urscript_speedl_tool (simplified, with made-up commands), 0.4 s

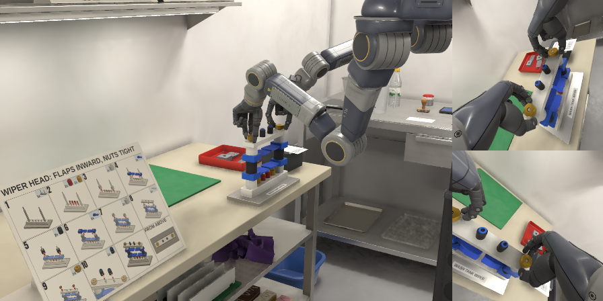R 180 422 1764, 0 100 0, -82 0 57, 32, tips 15 23 124, 24 71 126, 7 70 125, -10 40 66, -21 39 59. L 79 422 1615, 0 100 0, 29 0 -96, 32, tips 15 -23 125, 23 -71 125, 7 -70 126, -10 -40 66, -22 -39 59. Base. Camera 1509, 0 28 96, 100 0 0

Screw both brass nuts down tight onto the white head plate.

right: speedl(in_tool([-0.002, -0.002, -0.001, 0.00, 0.00, 0.00]), a=5)
right: rq_move(178)
right: set_thumb([0.000, 0.005, 0.000])
right: set_index([0.000, -0.013, -0.002])
right: set_middle([0.000, -0.007, 0.000])
right: set_ring([0.000, 0.000, 0.000])
right: set_little([0.000, 0.000, 0.000])
left: speedl(in_tool([0.005, 0.000, -0.001, 0.00, 0.00, 0.00]), a=5)
left: rq_move(181)
left: set_thumb([0.000, -0.008, 0.000])
left: set_index([-0.001, 0.008, 0.000])
left: set_middle([0.000, 0.010, 0.000])
left: set_ring([0.000, 0.000, 0.000])
left: set_little([0.000, 0.000, 0.000])
set_base([0.000, 0.000, 0.000])
